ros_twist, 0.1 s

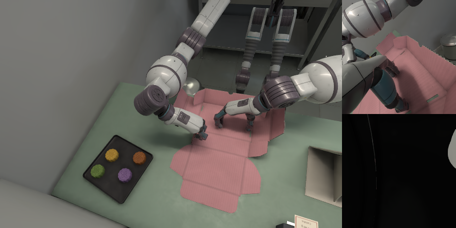R 889 -247 942, -17 8 -98, 19 98 5, 0, tips 23 52 150, 30 69 153, 6 73 153. L 801 -104 904, 17 1 -99, 0 100 1, 90, tips 22 -3 153, 30 -114 155, 6 -113 155. Base. Camera 1261 -119 1654, -49 -29 -82, -32 94 -14

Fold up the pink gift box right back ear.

right_twist: {linear: {x: -0.005, y: -0.002, z: 0.005}, angular: {x: 0.00, y: -0.06, z: 0.00}}
right_gripper: {position: 0.000}
right_thumb: {thumb_x: 0.005, thumb_y: 0.016, thumb_z: -0.007}
right_index: {index_x: -0.006, index_y: -0.015, index_z: -0.003}
right_middle: {middle_x: -0.002, middle_y: -0.011, middle_z: -0.003}
left_twist: {linear: {x: 0.000, y: 0.000, z: 0.000}, angular: {x: 0.00, y: 0.00, z: 0.00}}
left_gripper: {position: 0.090}
left_thumb: {thumb_x: 0.000, thumb_y: 0.000, thumb_z: 0.000}
left_index: {index_x: 0.000, index_y: 0.000, index_z: 0.000}
left_middle: {middle_x: 0.000, middle_y: 0.000, middle_z: 0.000}
cmd_vel: {linear: {x: 0.000, y: 0.000}, angular: {z: 0.00}}
